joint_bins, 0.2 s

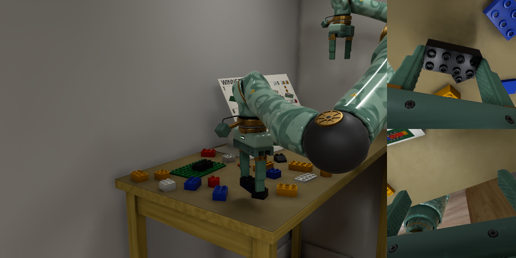R joints 123 49 -91 75 -134 141 152, 543 -361 1134, 0 0 -100, 0 -100 0, 110. L joints -1 62 8 127 112 -129 -36, 343 402 852, -1 0 -100, 93 -38 -1, 62. Torso joints 275. Base. Camera -168 1009 1134, 75 -63 -19, -65 -76 -2

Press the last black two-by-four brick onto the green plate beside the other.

128 128 128 128 128 128 128 255 186 121 81 105 134 114 112 122 128 128 128 128
